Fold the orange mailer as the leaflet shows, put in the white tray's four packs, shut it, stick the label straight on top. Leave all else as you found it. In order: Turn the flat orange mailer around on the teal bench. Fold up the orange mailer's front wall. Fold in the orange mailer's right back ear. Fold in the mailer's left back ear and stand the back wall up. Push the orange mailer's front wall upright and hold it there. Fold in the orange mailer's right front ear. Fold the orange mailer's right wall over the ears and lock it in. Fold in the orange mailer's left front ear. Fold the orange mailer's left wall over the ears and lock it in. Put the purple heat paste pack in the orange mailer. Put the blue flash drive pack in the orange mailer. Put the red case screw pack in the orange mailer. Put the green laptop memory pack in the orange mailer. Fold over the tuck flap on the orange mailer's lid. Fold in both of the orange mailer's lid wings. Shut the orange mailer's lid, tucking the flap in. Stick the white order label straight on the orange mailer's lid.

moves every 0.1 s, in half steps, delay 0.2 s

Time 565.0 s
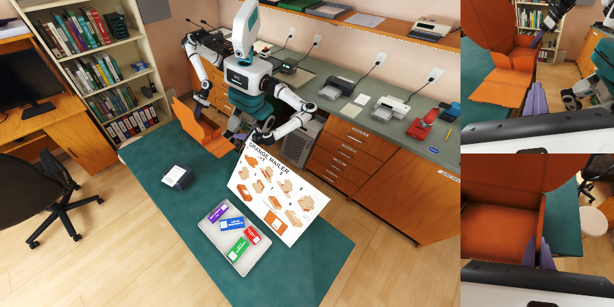C550 R430727518458582461432500574009e430625597 L503723471427540555548473584000e613677477

L503550480554448500500
L499546478552450499500
L490532475534466500500
L482516473516484501500
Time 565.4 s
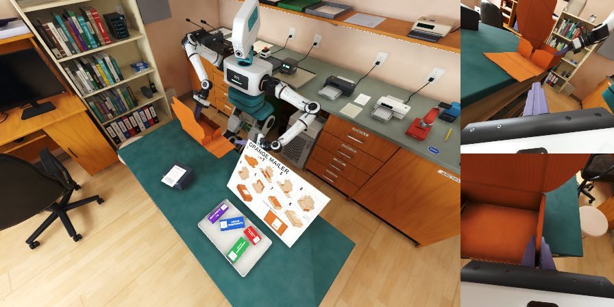C550 R430727518458582461432500574009e430625597 L504733467409521535515438577000e618679481

L470504470
L466500470
L477496480
L492498493
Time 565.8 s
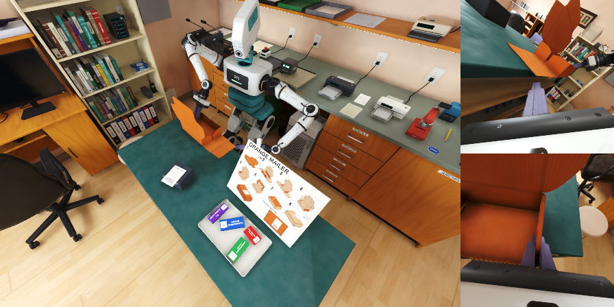C550 R430727518458582461432500574009e430625597 L500737461405517526507429570000e613681477

hold
hold
hold
hold
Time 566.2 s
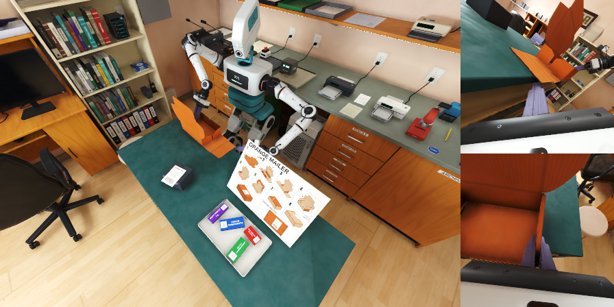C550 R430727518458582461432500574009e430625597 L498736460405517526507429570000e612682476

hold
L502500500
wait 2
L500500500
hold
L500492500
L500476500
L498460500500500498500
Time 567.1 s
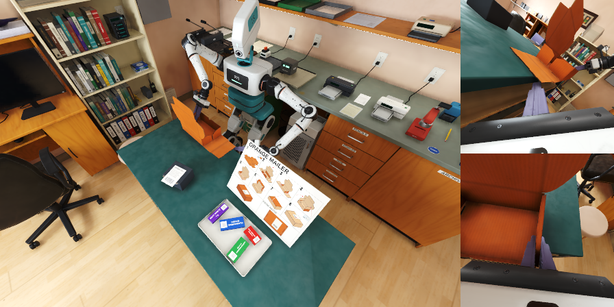C550 R430727518458582461432500574009e430625597 L498736460405517526507429570000e613681477

L496448502502500498500
L490440503514500495500
L480434505533500486500
L467434508545500481510
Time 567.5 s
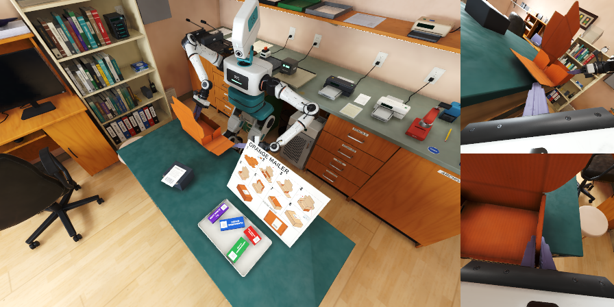C550 R430727518458582461433500574009e430626597 L497725460405518527505426567000e616679479

L459438511550498477509
Re502500498 L455450517552498475528e473488480
L455464521552498475500
L454478523539500479540
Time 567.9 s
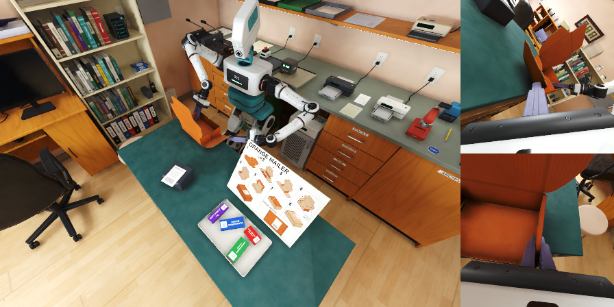C550 R430727518458582462434501575009e430626597 L489713462409523534491408537000e613677477

L450488527519504487540
L448494531505508492540
L452500535498510494540
L460502533498508496527
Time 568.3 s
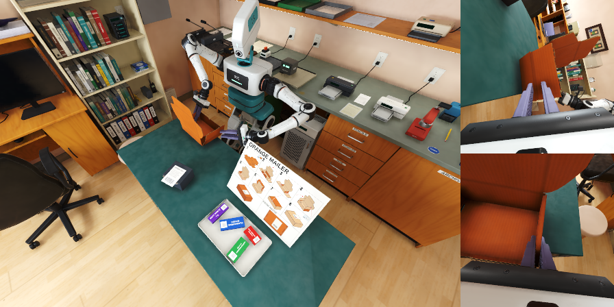C550 R430727518458582462433500574009e430626597 L479709468413527541481404521043e604675471

L466500530500508496500
L470502526493506489524
L472506524477504478500
L478510523464502468500e468432494
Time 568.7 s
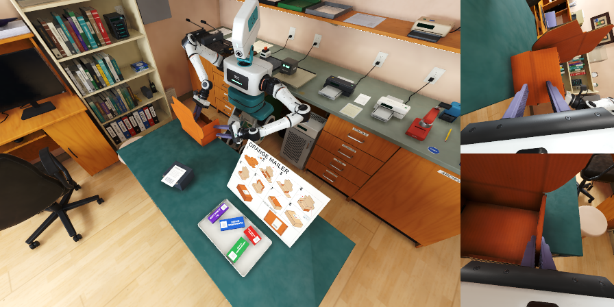C550 R430727518458582462433500574009e431626596 L471710475417532545477406525063e597673468

L483516519455500459494
L485520513449496457488
L489524507442490460500e441396514
L496526502440486468480e439412518
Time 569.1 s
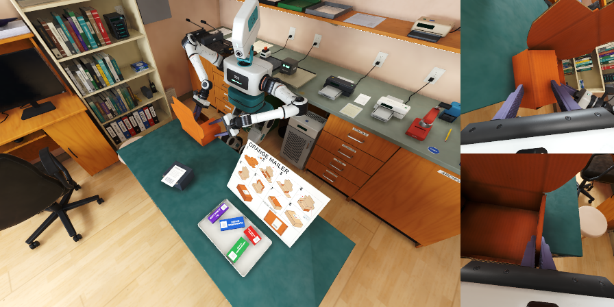C550 R430727518458582462432500574009e431625596 L466712479430565530454427551072e587656467

L498528500442488470500e435432516
L500528498446492472488e425452513
L500532496449494477500e421468513
L500540496453496479494e415474514
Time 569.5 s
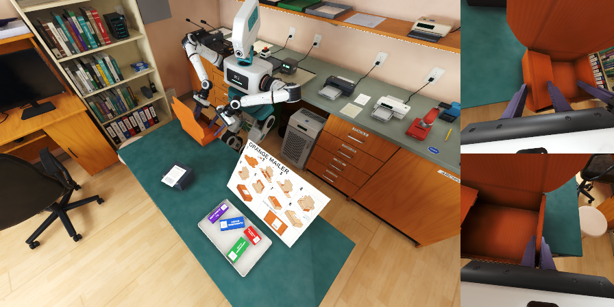C550 R430727519457582462433499574009e431625596 L466717479446584491437467570044e573641471

L502550494455496481500e409492512
L500552496467498488492e428512503
L504538496484500495500e466518496
L506524496498502498492
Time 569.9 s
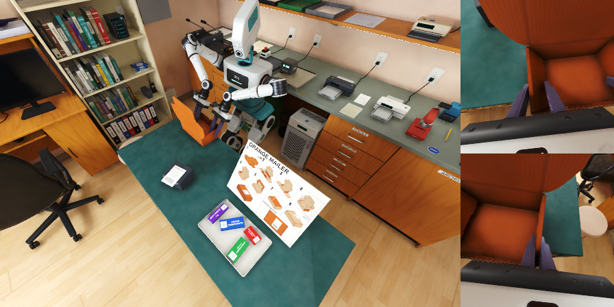C550 R430727518458582462433500574009e431626596 L466725478458582461432499573032e556638474

L508516495
L511510491502500498490
L515506487502498498490
L515502487500498496490
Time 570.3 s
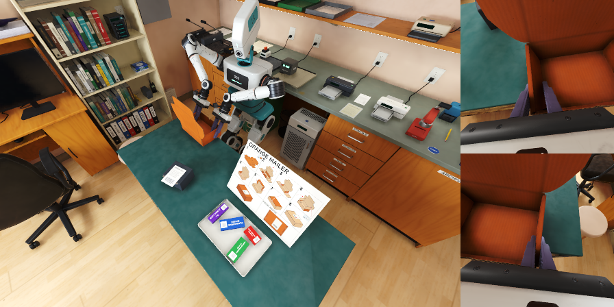C550 R430727518458582461432500574009e430626597 L466726477456581462433499574027e557639472

L513502489498500496490
L509502491498500496490
L509502493498498496490
L506504494498498496491
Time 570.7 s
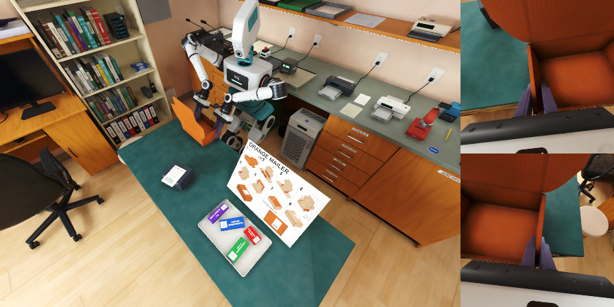C550 R430727518458582461432500573009e431626596 L468725476456582462433498574017e559639472

L504504494498500496492
L504504496498500496494
L504504498498498498495
L504504498500500498495
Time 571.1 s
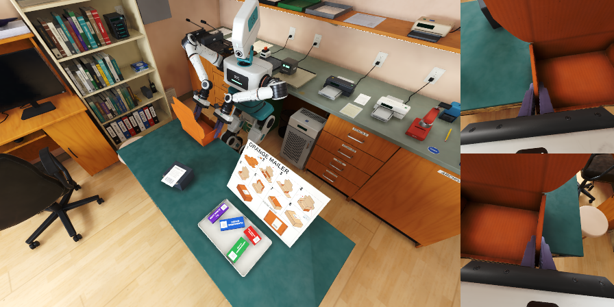C550 R430727518458582461432500574009e431625596 L468725475457582461433500574009e559639472

L502504498500500498500
hold
R498500502500500500519 L502506498
L500510498
R502482504e491502515 L500514498
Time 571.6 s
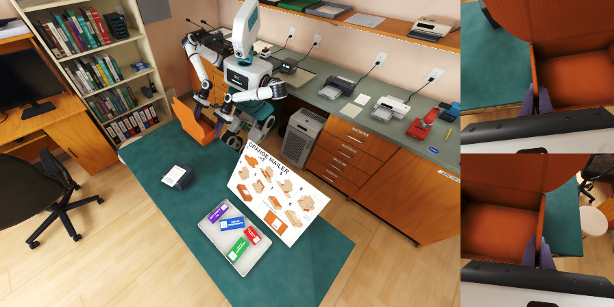C550 R430727518458582461432500574009e431625596 L468725475457582461433500574009e559639472

R506452504500496500500e484498537
R508430503500494500500e493486544
R510424499502494500500
R513434479502480502495
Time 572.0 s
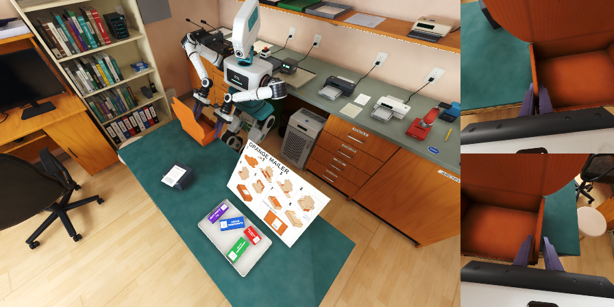C550 R431720519458582461431500573028e429624603 L468725475458582461433500574009e559639472

R515450451502460506500
R519464425504442506489
R528472406505432508500
R539484398505426508495
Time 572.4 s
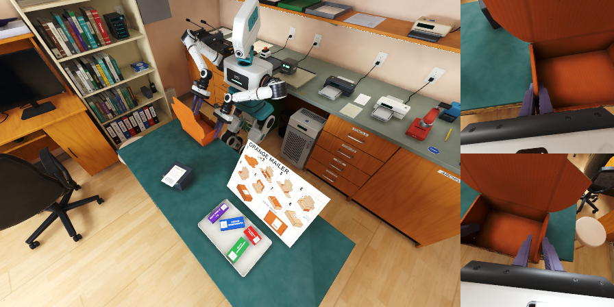C550 R434707512465581453417497556017e428624606 L468725475458582461433500574008e559639472

R549496397503424508500e487542449
R553502397503424510496
R557506397503424510500
R556514405501428508494
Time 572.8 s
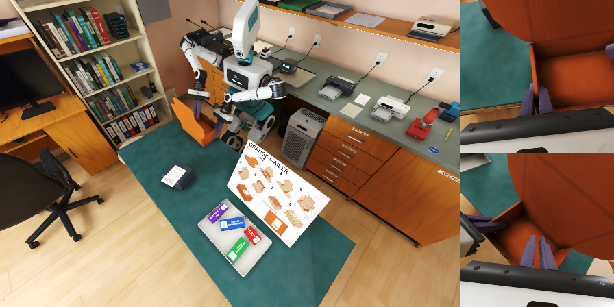C550 R445704488492582444401488497006e425633595 L468725475458582461433500574008e559639472

R553520421502434506500
R546524441502446506500
R537524456500460506500
R524520471500474504500
